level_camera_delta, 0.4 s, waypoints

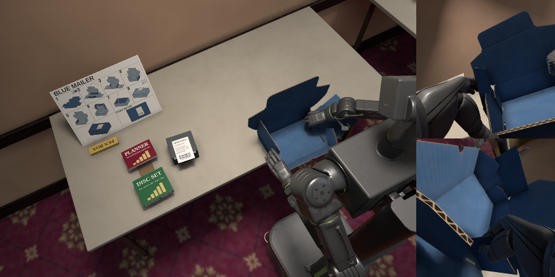R 358 1311 800, -8 93 35, -98 -2 -19, 0, tips 12 35 103, 17 44 106, 2 43 103, -11 41 101, -24 40 92. L 192 1268 596, -3 72 69, 54 59 -60, 81, tips 13 22 97, 17 -103 96, 3 -98 101, -11 -99 97, -24 -96 80. Base. Camera 2112, -8 87 49, 100 9 0

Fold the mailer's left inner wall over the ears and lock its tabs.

R501510500498500499500t505529482i499480490m501493497r501497498l501499500 L503497503491507497500t500504497i501512506m500508504r500508505l500507505 B500500500
